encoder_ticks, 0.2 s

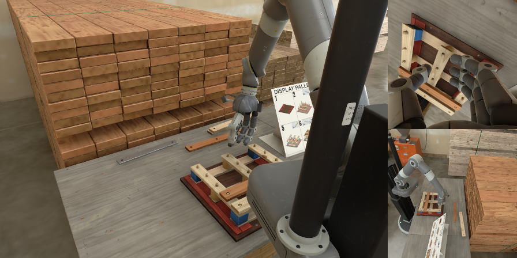R joints -4 35 -7 108 4 61 14, 523 41 134, -21 22 -95, 63 -71 -31, 42, tips 0 -61 176, 30 4 174, 0 4 174, -30 5 174. Torso joints 855. Base. Camera -364 429 701, 85 -20 -48, -23 -97 0
2005,2445,1964,3278,2095,2747,2208,42,0,-61,176,30,4,174,0,4,174,-30,5,174,855,0,0,2048

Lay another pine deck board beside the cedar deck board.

2005,2467,1935,3235,2152,2739,2311,42,0,-61,176,30,4,174,0,4,173,-30,5,174,855,0,0,2048
